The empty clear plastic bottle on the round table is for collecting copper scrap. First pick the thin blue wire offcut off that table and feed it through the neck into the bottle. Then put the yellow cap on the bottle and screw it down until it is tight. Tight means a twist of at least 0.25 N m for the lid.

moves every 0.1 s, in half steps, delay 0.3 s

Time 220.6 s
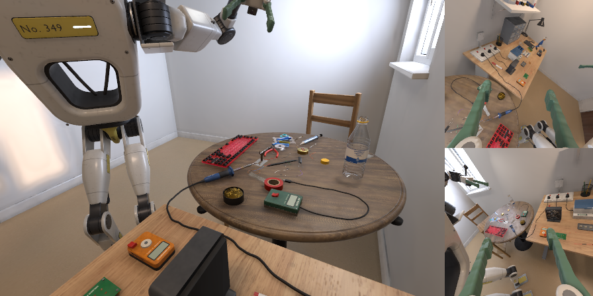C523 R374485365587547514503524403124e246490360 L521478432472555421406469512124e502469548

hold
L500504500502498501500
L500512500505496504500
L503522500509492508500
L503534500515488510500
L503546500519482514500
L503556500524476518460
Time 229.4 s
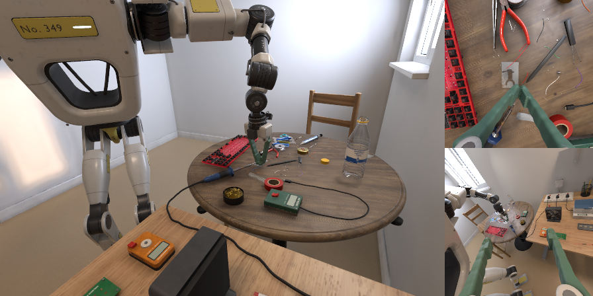C523 R374485365587547514503524403124e246490360 L532601443507599507571500429000e538473490

L494496513499464502500
L495496514499464502505
L495496514499466502500
L494496513499470502500
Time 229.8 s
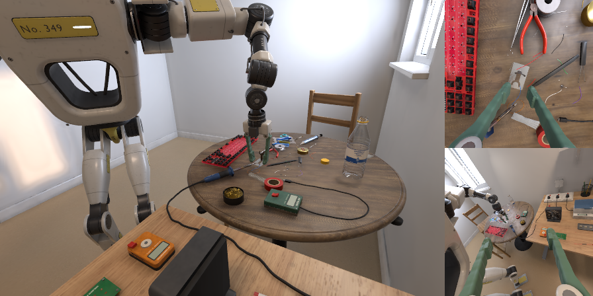C523 R374485365587547514503524403124e246490360 L531600446505600507587499452039e537471492

L496498507499480502500
L500498503499490502500
hold
L500500500
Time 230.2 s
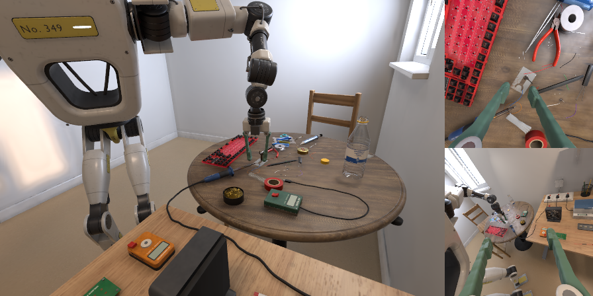C523 R374485365587547514503524403124e246490360 L530599449502600507597500474044e537469495

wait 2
L501502496501508498500
L504502490501516498489
L508502485501526498500
L510504482501534498477
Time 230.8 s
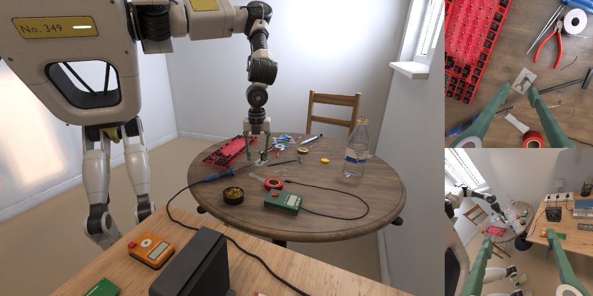C523 R374485365587547514503524403124e246490360 L530599449501600507597500476044e537469496

L511504481504536498500
L511504481504536498485
L510504479501536498500
L509506481501534498487
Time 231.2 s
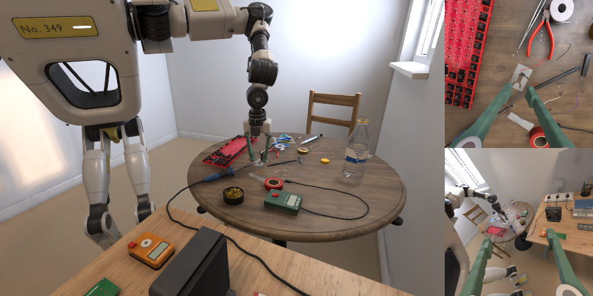C523 R374485365587547514503524403124e246490360 L531599447503600507592500462032e537471493

L508510485501526498500
L505514491501516498500
L501516496500508500500
L500516500
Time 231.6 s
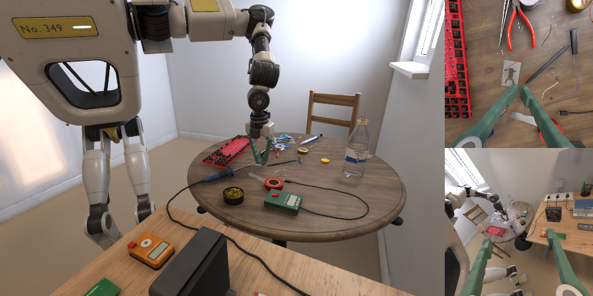C523 R374485365587547514503524403124e246490360 L533600442507599508577500436002e538473489

L499514502
L499510502
L496504505
L493504508
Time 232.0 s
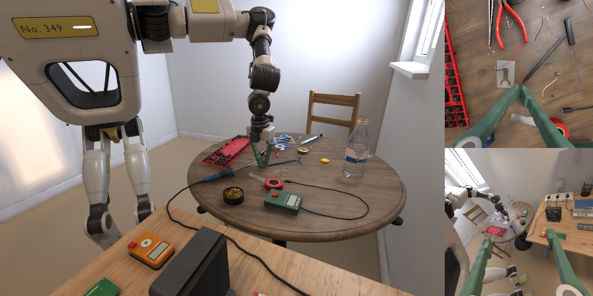C523 R374485365587547514503524403124e246490360 L534604441507599508571500430000e538475487

L492504509
L491504511
L494504510
L496502507
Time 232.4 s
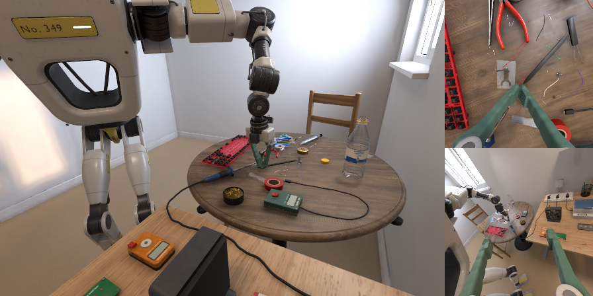C523 R374485365587547514503524403124e246490360 L534605441508599507571499430000e538475487

L499500504
L502496501
L503490500
L501484498500498500512
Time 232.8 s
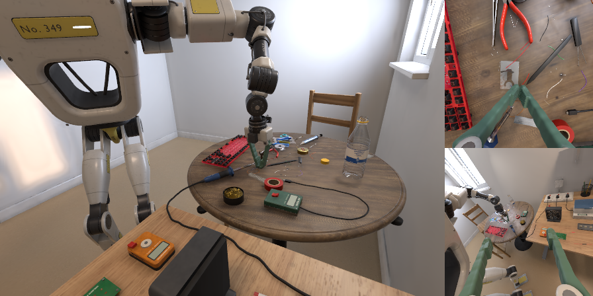C523 R374485365587547514503524403124e246490360 L532605442507599507571500430000e538475488

L499486502500488500500
L498488506500478500521
L496492510499470502500
L495494512499466502515
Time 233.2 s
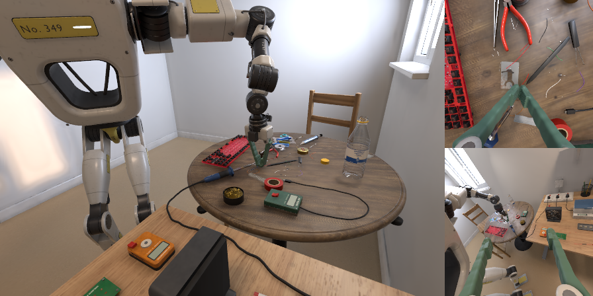C523 R374485365587547514503524403124e246490360 L533603443507599507572500430000e538474489

L494494513497464500500
L491494513497464500511
L491496513499464502500
L492496512499464502506
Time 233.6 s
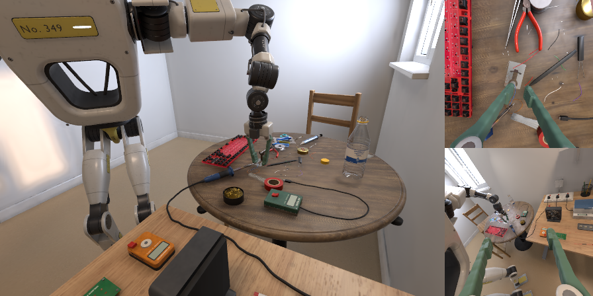C523 R374485365587547514503524403124e246490360 L532601444505600508585500447029e538473491

L494496513499466502500
L495496512499470502500
L496498507500480500500
L497498503500492500500
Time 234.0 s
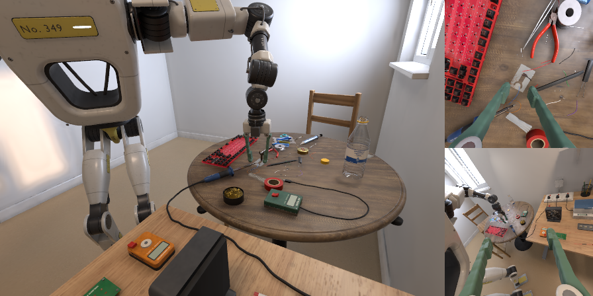C523 R374485365587547514503524403124e246490360 L530600447503600508596500473044e537470493

L499500502500498500500
L500500500
hold
hold
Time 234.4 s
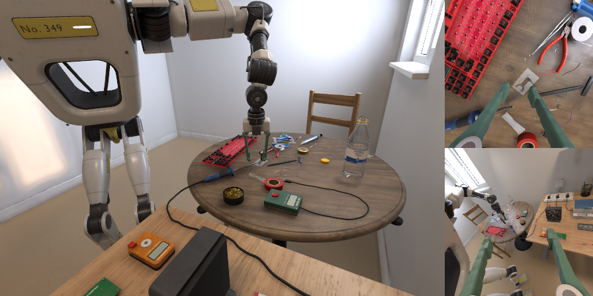C523 R374485365587547514503524403124e246490360 L529599449501600507599500488044e537469495

L502502501
L503504503499498502485
L505508504499496502500
L506510505500496500468
L505514504
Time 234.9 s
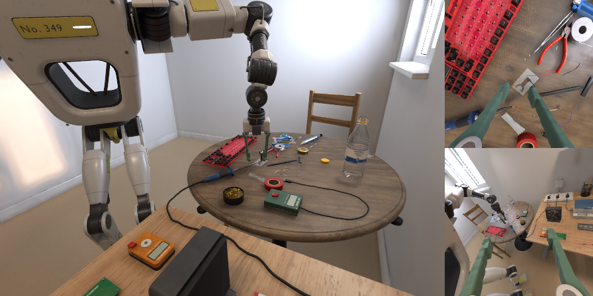C523 R374485365587547514503524403124e246490360 L529599449501600507599500488044e537469495

L503516503
L502516501
L500516500
L500512500
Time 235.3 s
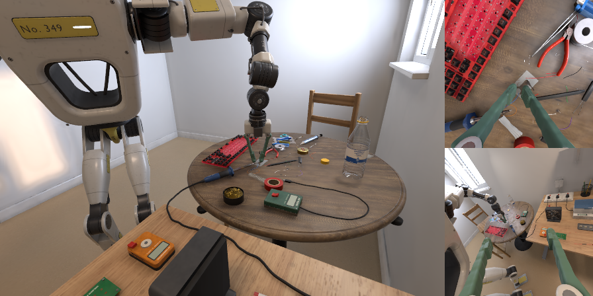C523 R374485365587547514503524403124e246490360 L530602450501600507600500490012e537470495

L500506500
hold
hold
L500506500500498500494
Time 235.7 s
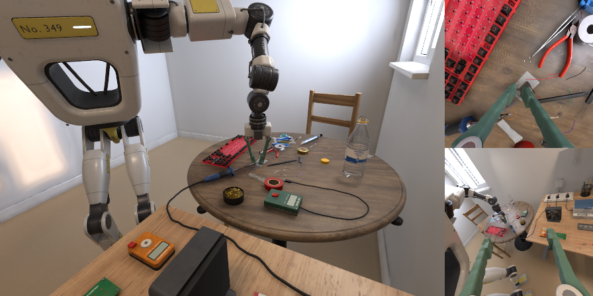C523 R374485365587547514503524403124e246490360 L530604450501600507600500490012e537471493

L500506500500498500494
L500506500500500500494
L500506500500500500495
L500504500500500500494
hold
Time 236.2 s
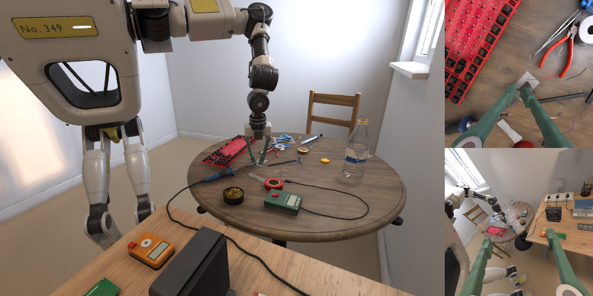C523 R374485365587547514503524403124e246490360 L530604450500600507600500491012e537471493

L500502500
hold
hold
L500500500
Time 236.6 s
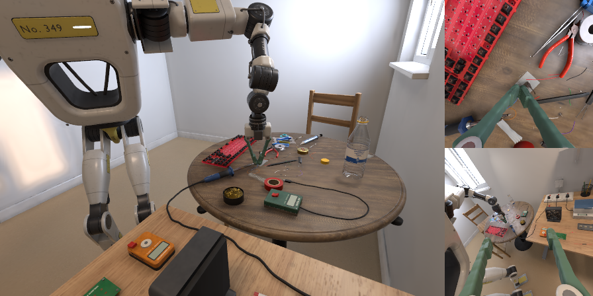C523 R374485365587547514503524403124e246490360 L530605450501600507600500491000e537471493

L500496500
L503494500
L507492495
L511492491
L512496489
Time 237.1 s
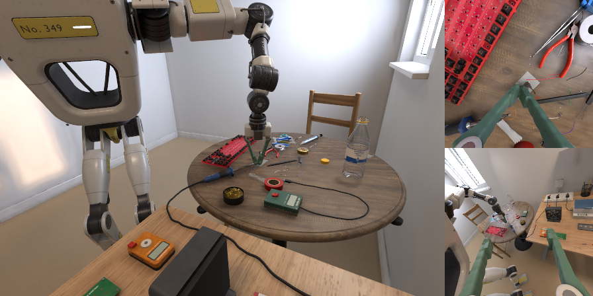C523 R374485365587547514503524403124e246490360 L530604450500600507600500491000e537471494

hold
hold
L501494496
L501488493500504500500
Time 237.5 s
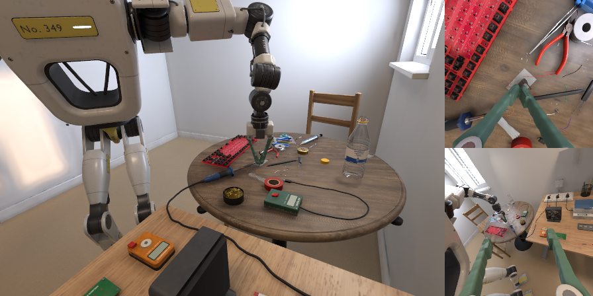C523 R374485365587547514503524403124e246490360 L532603449500600507600500491000e537471493

L502486489500518500500
L503490487503532500500
L502494489504542498500
L502496489504548498500
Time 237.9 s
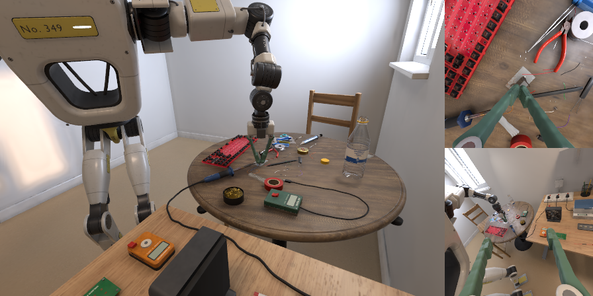C523 R374485365587547514503524403124e246490360 L533602448501600507599500490000e537471493

L502496489504548498500
L501498490501542498500
L501500493500528500500
L500500497500512500500
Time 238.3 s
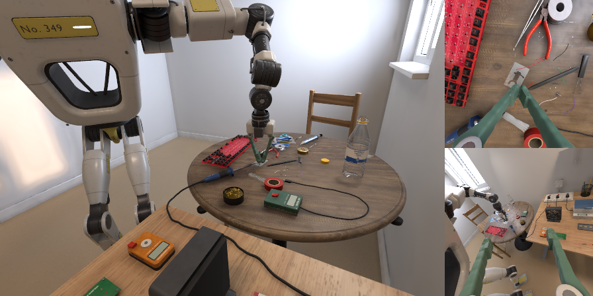C523 R374485365587547514503524403124e246490360 L533600445504600508592500461000e538472491

L500500500501504498500
L500500500
hold
hold
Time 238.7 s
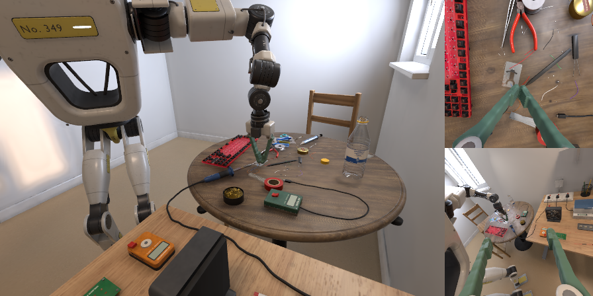C523 R374485365587547514503524403124e246490360 L533600444506600508581500442000e538472491

hold
L500504500
L498512499
L498518499499498502500
L497520497
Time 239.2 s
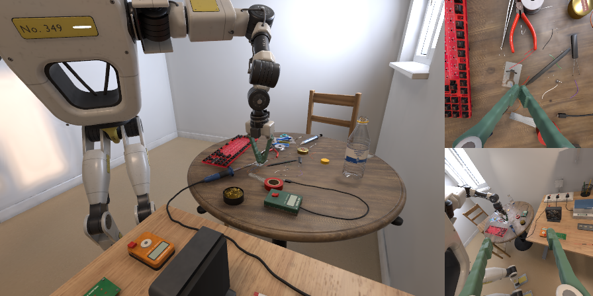C523 R374485365587547514503524403124e246490360 L533600443506599509581500441000e538473490

L498518499
L497514500
L497506503
L496502505
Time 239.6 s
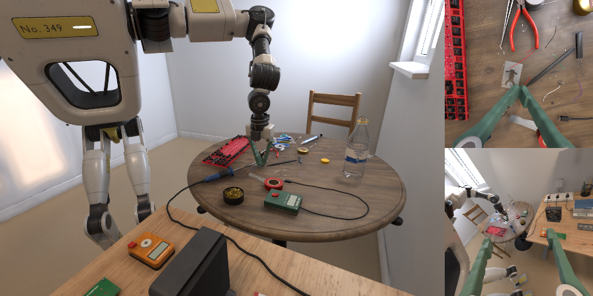C523 R374485365587547514503524403124e246490360 L533603443506600508581500442000e538474489

L495502506
L493502508
L496502507
L498500506
